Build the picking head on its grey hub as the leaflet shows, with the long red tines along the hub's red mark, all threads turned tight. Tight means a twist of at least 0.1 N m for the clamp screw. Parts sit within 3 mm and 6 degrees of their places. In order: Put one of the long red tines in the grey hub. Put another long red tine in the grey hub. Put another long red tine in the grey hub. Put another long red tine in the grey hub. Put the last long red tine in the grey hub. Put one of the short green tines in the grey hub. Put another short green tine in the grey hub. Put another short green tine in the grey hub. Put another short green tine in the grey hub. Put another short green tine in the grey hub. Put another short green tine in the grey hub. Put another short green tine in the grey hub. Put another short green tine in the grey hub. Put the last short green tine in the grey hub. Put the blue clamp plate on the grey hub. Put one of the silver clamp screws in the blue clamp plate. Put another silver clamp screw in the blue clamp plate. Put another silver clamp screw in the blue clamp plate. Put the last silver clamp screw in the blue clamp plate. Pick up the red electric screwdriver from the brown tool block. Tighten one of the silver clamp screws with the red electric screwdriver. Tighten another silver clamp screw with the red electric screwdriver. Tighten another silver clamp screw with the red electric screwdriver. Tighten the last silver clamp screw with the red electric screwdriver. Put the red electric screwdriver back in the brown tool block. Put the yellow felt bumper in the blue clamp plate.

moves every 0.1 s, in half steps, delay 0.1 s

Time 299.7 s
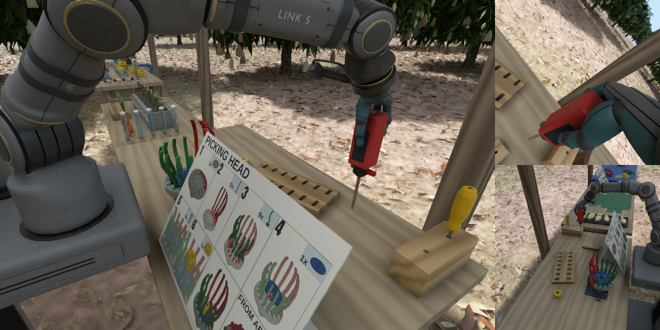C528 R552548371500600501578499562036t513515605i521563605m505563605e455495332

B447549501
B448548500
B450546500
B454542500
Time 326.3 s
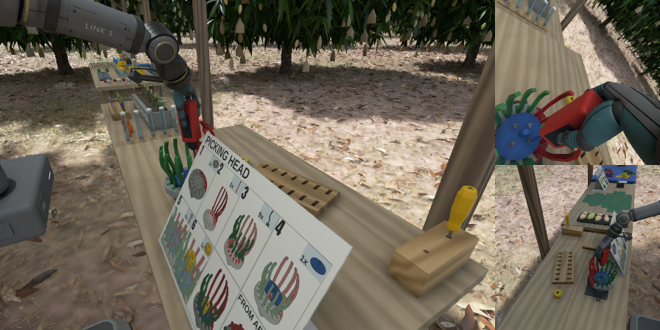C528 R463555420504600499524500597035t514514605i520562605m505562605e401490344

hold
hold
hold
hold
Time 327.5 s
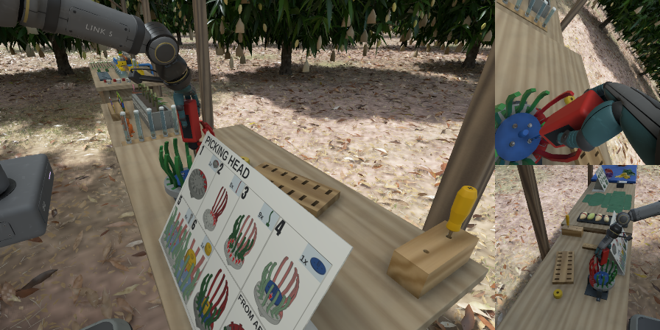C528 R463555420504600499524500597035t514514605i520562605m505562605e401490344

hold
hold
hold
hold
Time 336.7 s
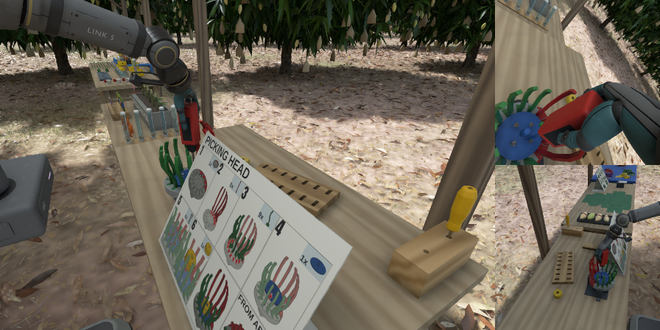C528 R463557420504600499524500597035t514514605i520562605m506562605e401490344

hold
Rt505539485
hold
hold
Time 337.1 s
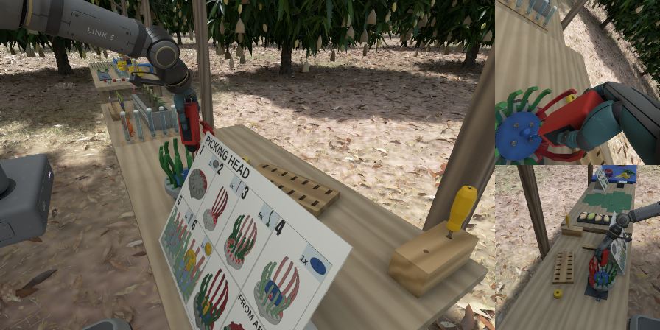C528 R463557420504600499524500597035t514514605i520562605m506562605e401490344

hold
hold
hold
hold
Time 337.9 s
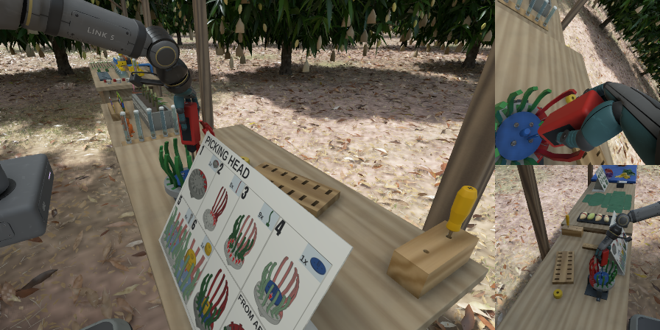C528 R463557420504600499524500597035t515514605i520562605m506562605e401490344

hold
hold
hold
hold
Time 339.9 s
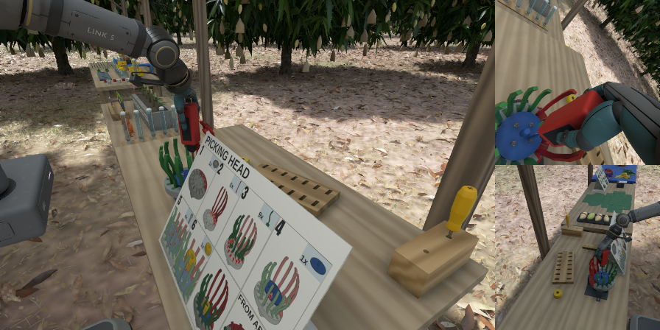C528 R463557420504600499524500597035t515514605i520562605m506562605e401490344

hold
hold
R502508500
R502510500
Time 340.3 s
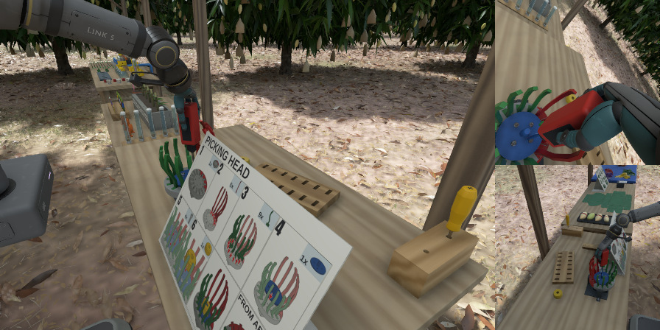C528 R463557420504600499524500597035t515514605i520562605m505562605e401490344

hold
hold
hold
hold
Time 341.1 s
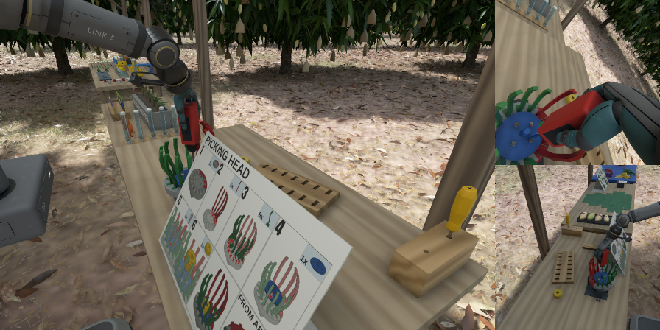C528 R463557420504600499523500597035t515514605i520562605m505562605e402491344

hold
hold
hold
hold
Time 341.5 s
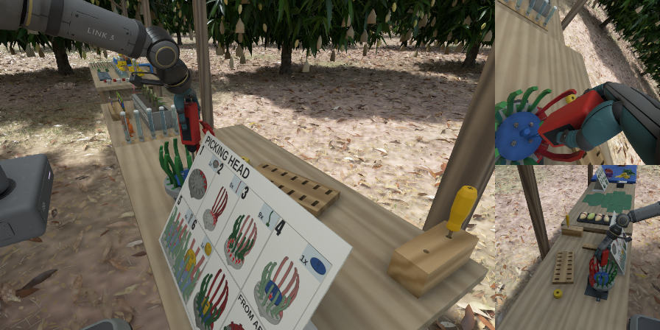C528 R463557420504600499523500597035t515514605i520562605m505562605e402491344

hold
hold
Rt502539485
hold
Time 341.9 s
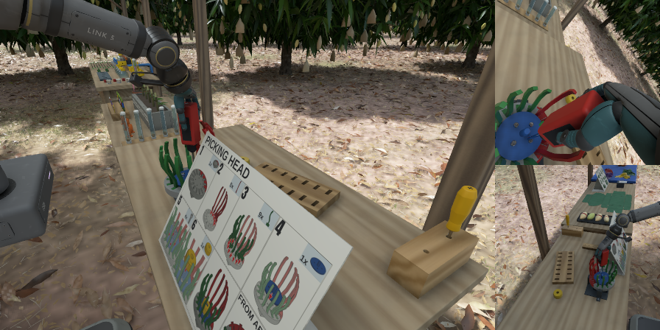C528 R463557420504600499523500597035t515514605i520562605m505562605e402491344

hold
hold
hold
hold
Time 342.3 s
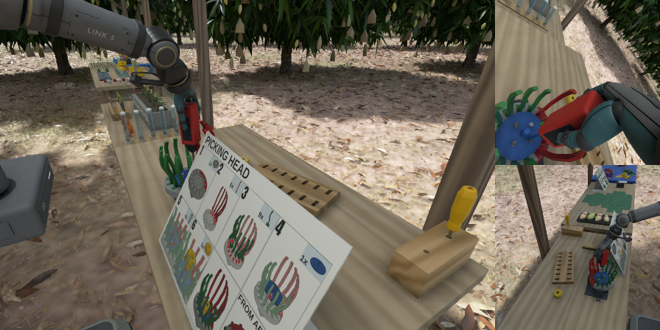C528 R463557420504600499523500597035t514514605i520562605m505562605e402491344

hold
hold
hold
hold
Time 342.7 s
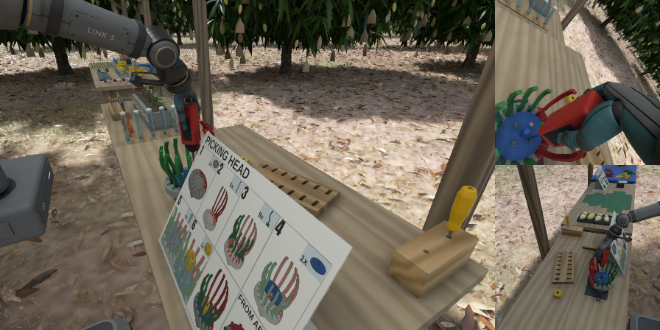C528 R463557420504600499523500597035t514514605i520562605m505562605e402491344

hold
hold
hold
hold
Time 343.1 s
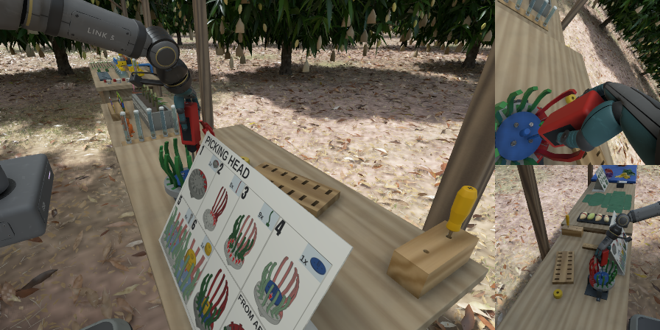C528 R463557420504600499523500597035t514514605i520562605m505562605e402491344

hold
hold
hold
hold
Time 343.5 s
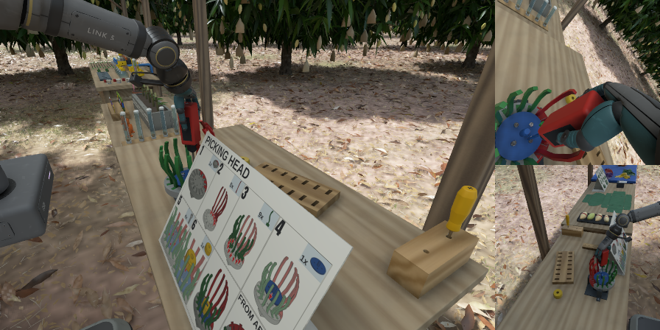C528 R463557420504600499523500597035t514514605i520562605m505562605e402491344

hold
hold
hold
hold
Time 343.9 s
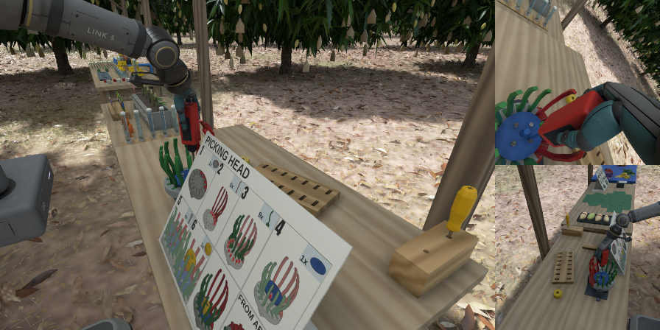C528 R463557420504600499523500597035t514514605i520562605m505562605e402491344

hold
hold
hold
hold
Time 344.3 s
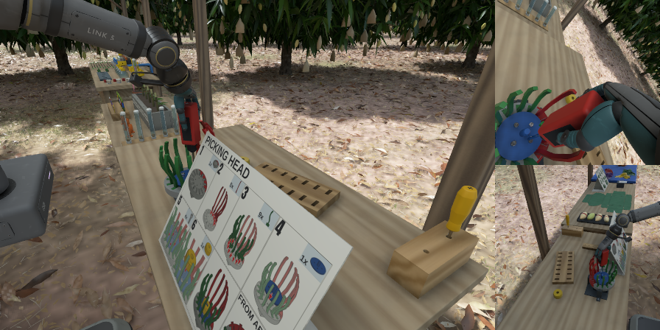C528 R463557420504600499523500597035t514514605i520562605m505562605e402491344

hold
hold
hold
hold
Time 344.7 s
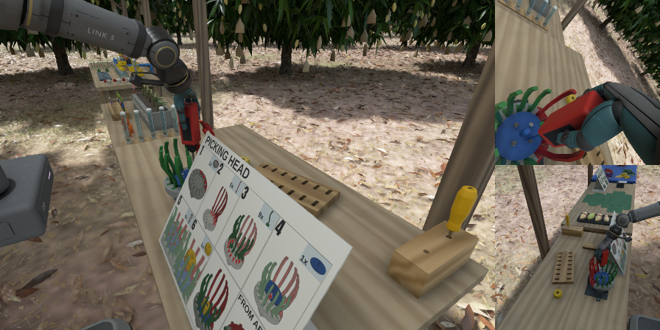C528 R463557420504600499523500597035t514514605i520562605m505562605e402491344

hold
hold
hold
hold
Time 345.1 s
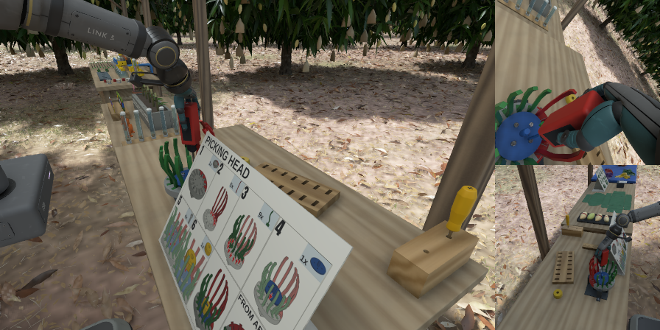C528 R463557420504600499523500597035t514514605i520562605m505562605e402491344

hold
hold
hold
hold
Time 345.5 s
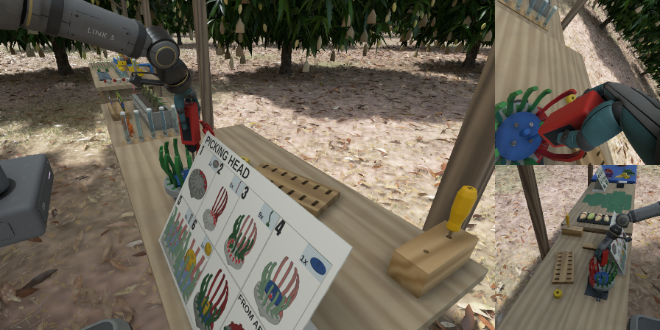C528 R463557420504600499523500597035t514514605i520562605m505562605e402491344

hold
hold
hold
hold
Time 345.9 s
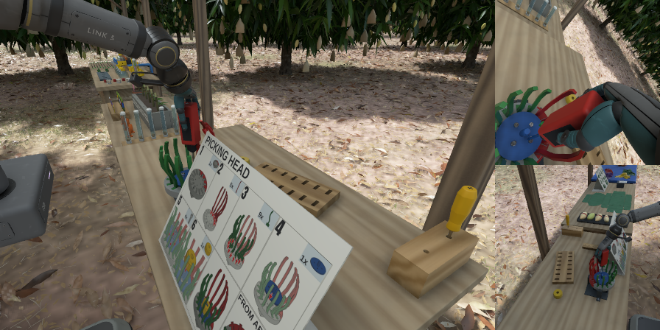C528 R463557420504600499523500597035t514514605i520562605m505562605e402491344

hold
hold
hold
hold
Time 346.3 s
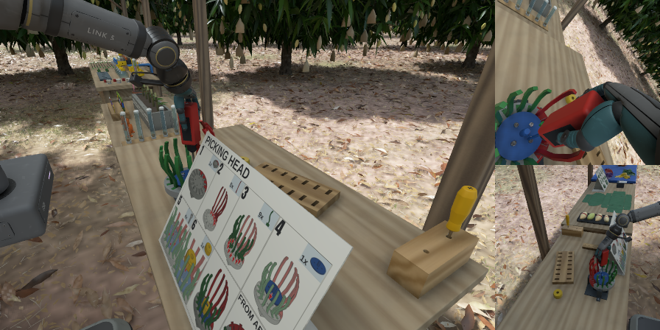C528 R463557420504600499523500597035t514514605i520562605m505562605e402491344

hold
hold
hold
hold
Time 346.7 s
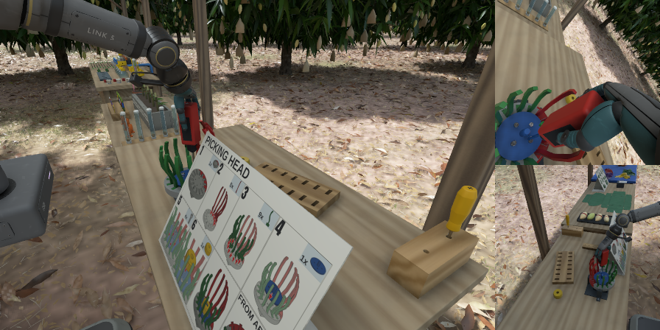C528 R463557420504600499523500597035t514514605i520562605m505562605e402491344

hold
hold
Rm499480491
hold
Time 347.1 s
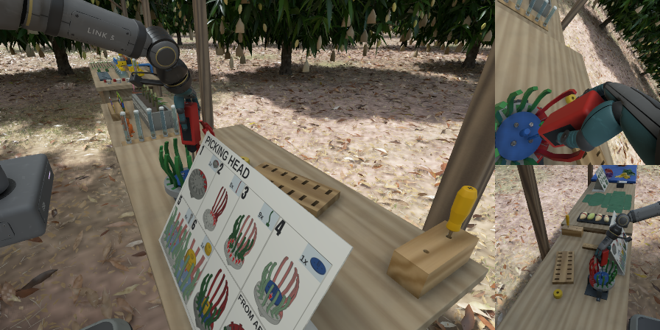C528 R463557420504600499523500597035t514514605i520562605m505562605e402491344

hold
hold
hold
hold
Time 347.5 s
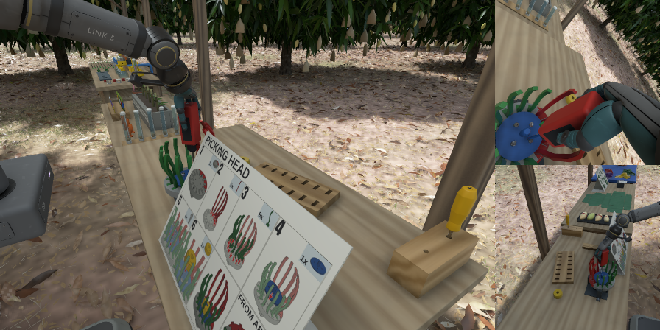C528 R463557420504600499523500597035t514514605i520562605m503561604e402491344

hold
hold
hold
hold
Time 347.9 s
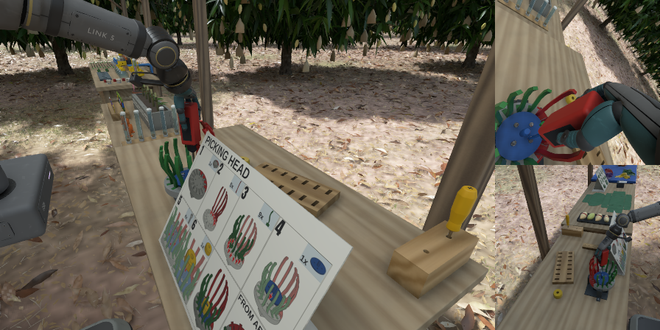C528 R463557420504600499523500597035t514514605i520562605m503561604e402491344

hold
hold
hold
hold
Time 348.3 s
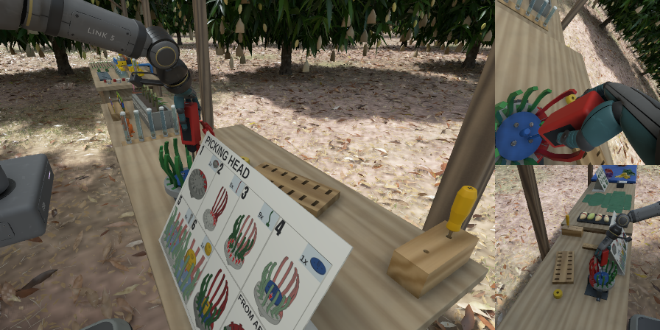C528 R463557420504600499523500597035t514514605i520562605m503561604e402491344

hold
hold
hold
hold
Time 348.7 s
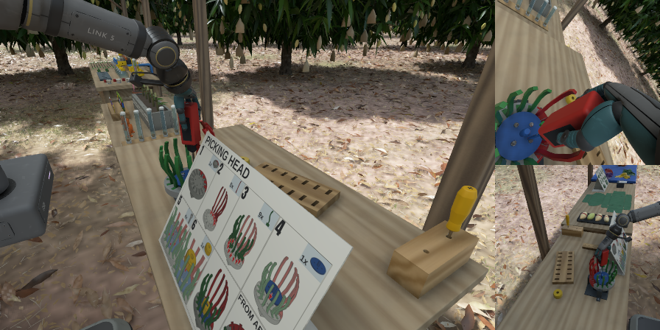C528 R463557420504600499523500597035t514514605i520562605m503561604e402491344

hold
R502512500
hold
R502514500
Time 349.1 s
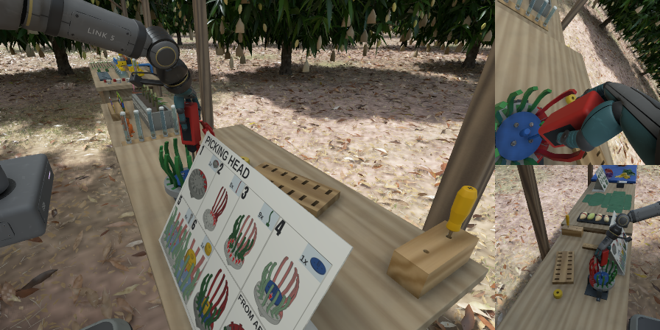C528 R463557420504600499523500597035t514514605i520562605m503561604e402491344

hold
hold
hold
Rt502539485
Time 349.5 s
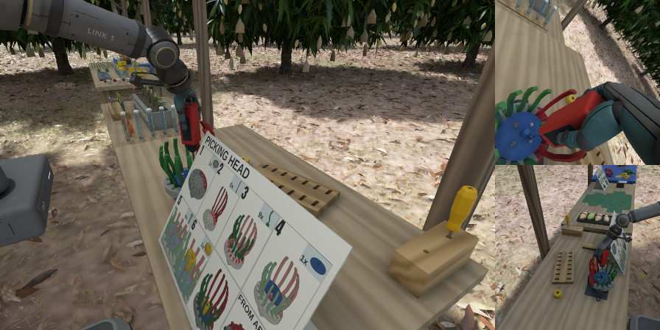C528 R463557420504600499523500597035t514514605i520562605m503561604e402491344

hold
hold
hold
hold
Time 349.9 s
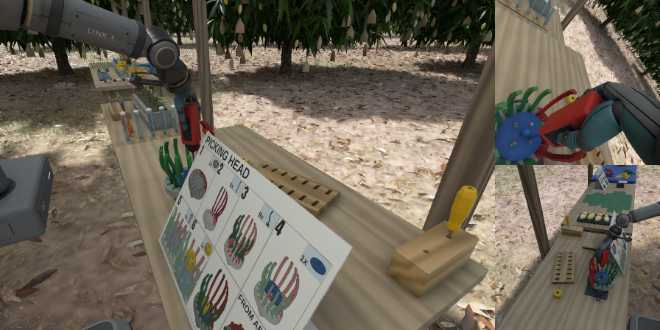C528 R463558420504600499523500597035t514514605i520562605m503561604e402491344

hold
hold
hold
hold
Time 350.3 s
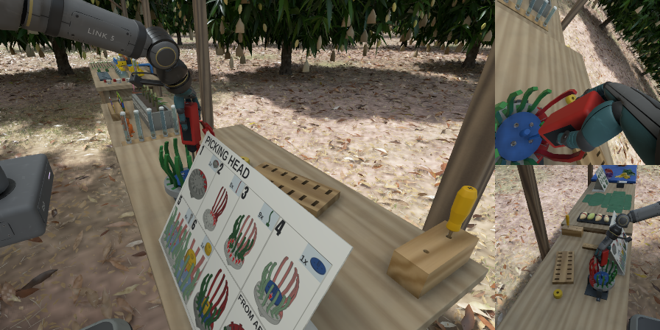C528 R463558420504600499523500597035t514514605i520562605m503561604e402491344

hold
hold
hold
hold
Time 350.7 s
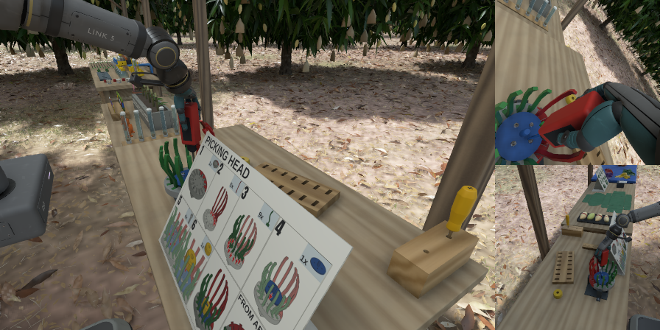C528 R463558420504600499523500597035t514514605i520562605m503561604e402491344

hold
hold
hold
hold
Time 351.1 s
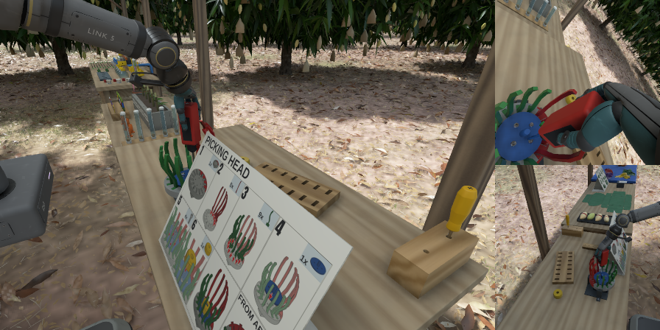C528 R463558420504600499523500597035t514514605i520562605m503561604e402491344

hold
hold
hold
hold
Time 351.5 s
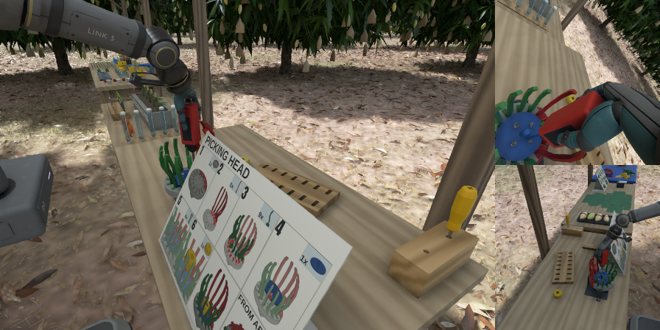C528 R463558420504600499523500597035t514514605i520562605m503561604e402491344

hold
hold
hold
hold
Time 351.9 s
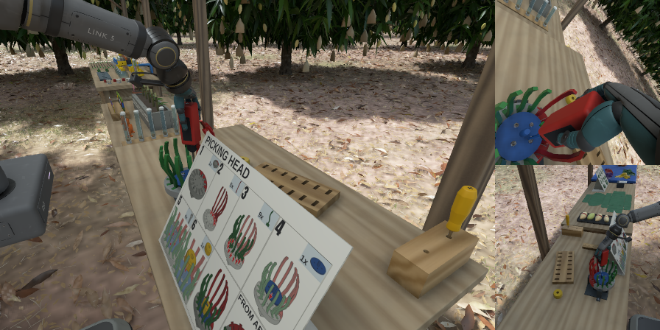C528 R463558420504600499523500597035t514514605i520562605m503561604e402491344

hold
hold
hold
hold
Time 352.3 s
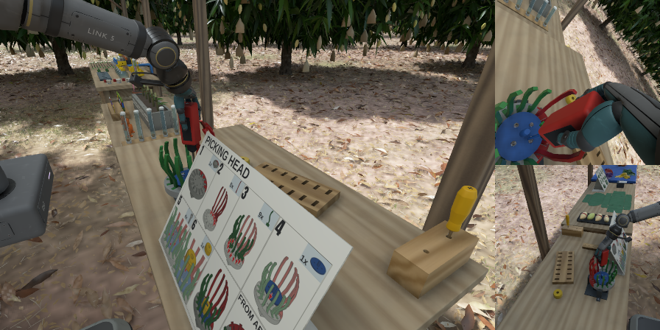C528 R463558420504600499523500597035t514514605i520562605m503561604e402491344

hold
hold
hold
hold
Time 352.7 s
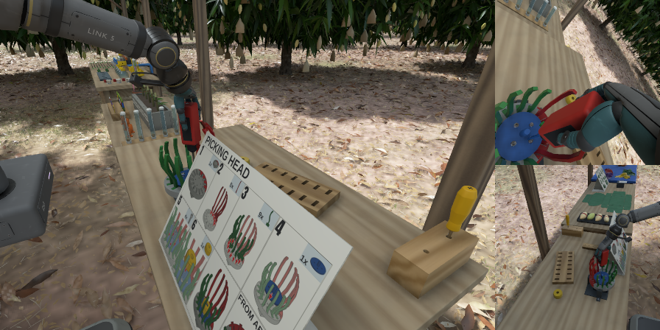C528 R463558420504600499523500597035t514514605i520562605m503561604e402491344

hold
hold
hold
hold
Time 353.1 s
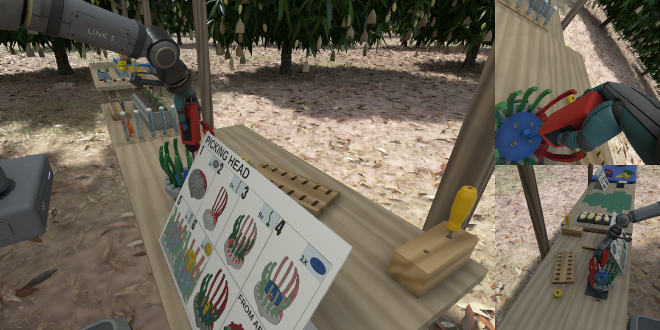C528 R463558420504600499523500597035t514514605i520562605m503561604e402491344

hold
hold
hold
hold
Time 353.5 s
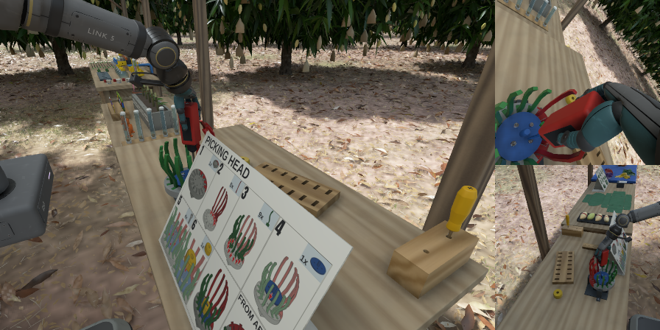C528 R463558420504600499523500597035t514514605i520562605m503561604e402491344

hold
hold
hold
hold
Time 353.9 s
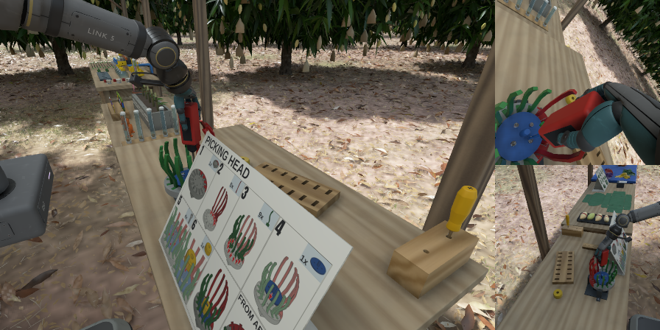C528 R463558420504600499523500597035t514514605i520562605m503561604e402491344

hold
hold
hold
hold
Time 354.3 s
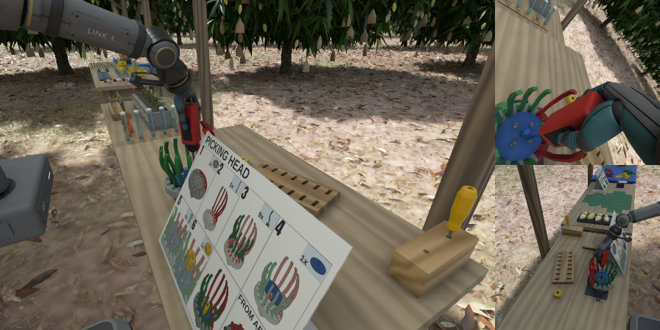C528 R463558420504600499523500597035t513514605i520562605m503561604e402491344

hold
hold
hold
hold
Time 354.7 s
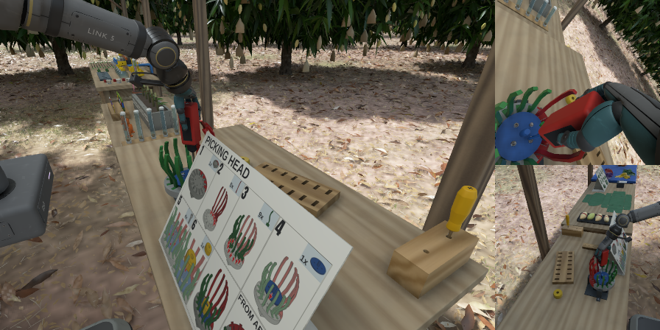C528 R463558420504600499523500597035t513514605i520562605m503561604e402491344

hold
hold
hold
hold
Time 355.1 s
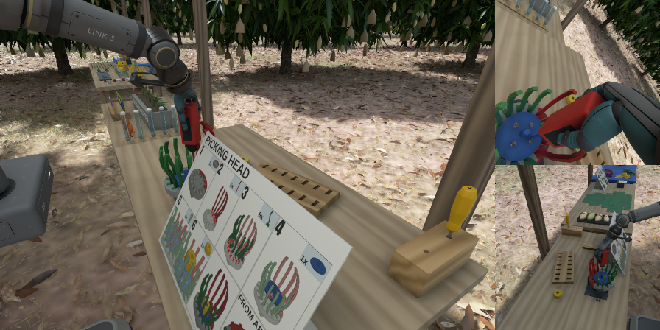C528 R463558420504600499523500597035t513514605i520562605m503561604e402491344

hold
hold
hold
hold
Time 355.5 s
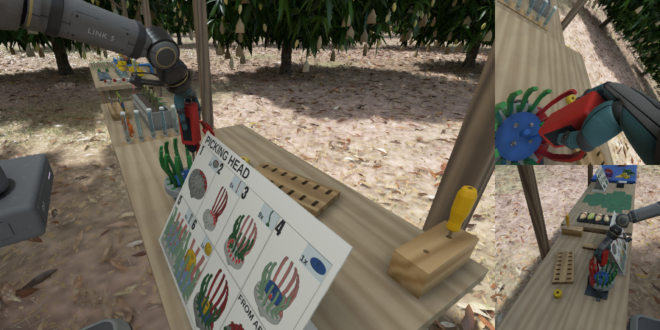C528 R463558420504600499523500597035t513514605i520562605m503561604e402491344

Rt502539485i498481495m501480491
hold
hold
hold
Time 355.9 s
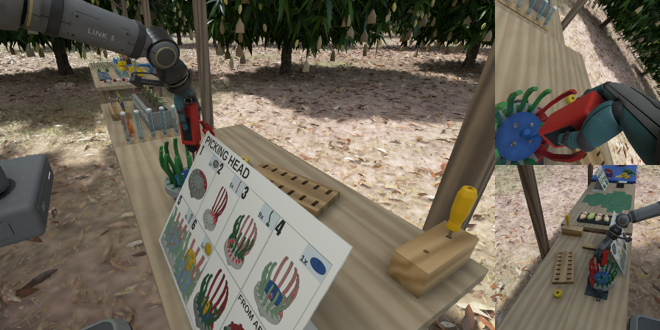C528 R463558420504600499523500597035t513514605i519562605m504562604e402491344

hold
hold
hold
hold
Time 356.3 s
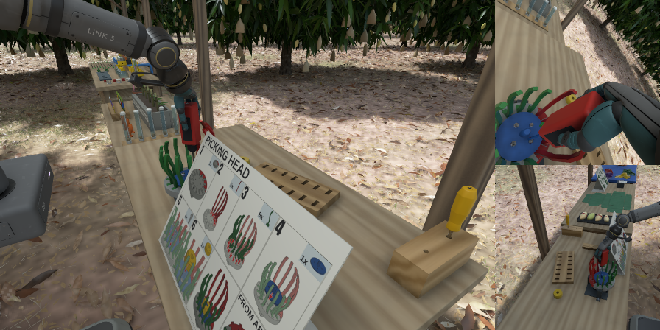C528 R463558420503600499523500597035t512514605i519562605m504562604e402491344

hold
hold
hold
hold
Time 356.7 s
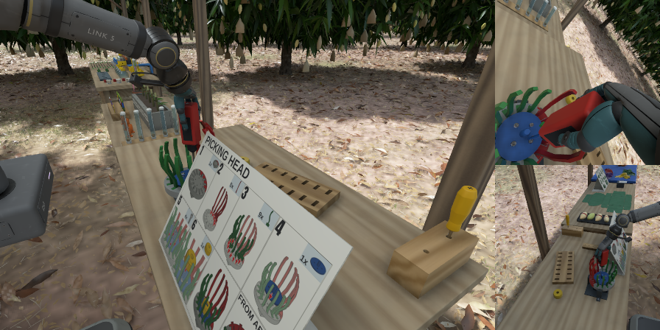C528 R463558420503600499523500597035t512514604i519562605m504562604e402491344

hold
Rt505539485
hold
hold
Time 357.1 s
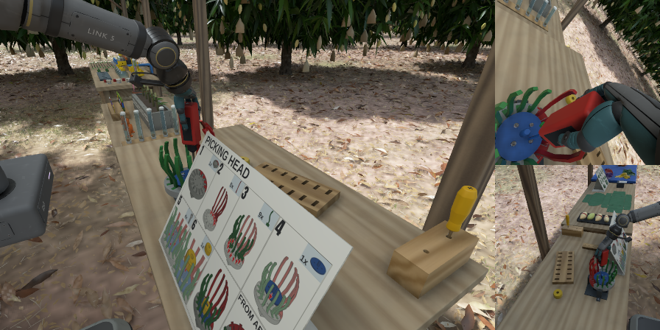C528 R463558420503600499523500597035t513514605i519562605m504562604e402491344

hold
hold
hold
R501514498
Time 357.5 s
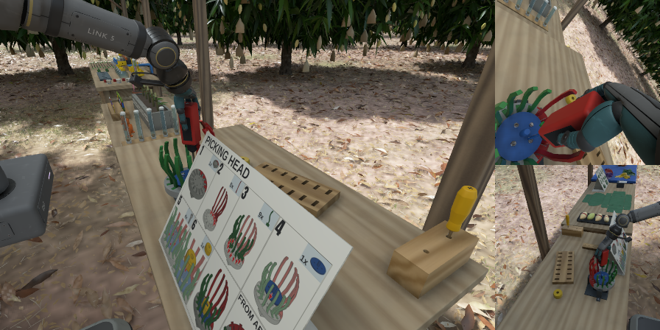C528 R463558420504600499523500597035t513514605i519562605m504562604e402491344

R501516498
hold
hold
Rm500482494
